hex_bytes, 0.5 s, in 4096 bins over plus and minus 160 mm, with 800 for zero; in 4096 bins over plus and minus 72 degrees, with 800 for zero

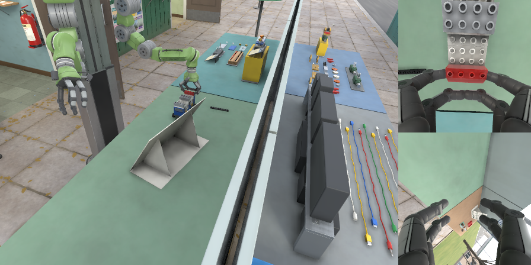R -425 486 749, 28 67 -69, 69 -64 -34, 59, tips 19 -38 147, 18 38 147, -18 37 146, -18 -38 146. L -18 783 1440, 1 100 -2, -94 2 34, 56, tips 16 38 132, 18 -34 130, -18 -6 123, -18 7 123. Base. Camera 880, 3 61 79, 100 -5 0

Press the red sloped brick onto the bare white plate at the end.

800800800800800800865800800800800800800800800800800800800800800800800800800AC37F785283D8007888678007E680880081980D800800800
